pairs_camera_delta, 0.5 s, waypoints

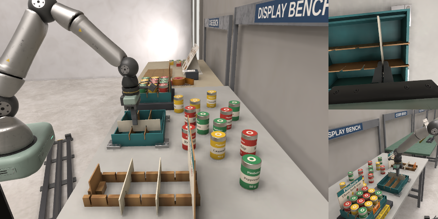R -120 50 906, 7 93 37, -5 37 -93, 2. Base. Camera 449, -5 -93 -36

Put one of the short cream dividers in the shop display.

position x=+2 y=+13 z=+5 rotation rx=+0.0 ry=-0.1 rz=+0.2 grip=-2 | base forward=+0 left=+0 turn_left=+0.0
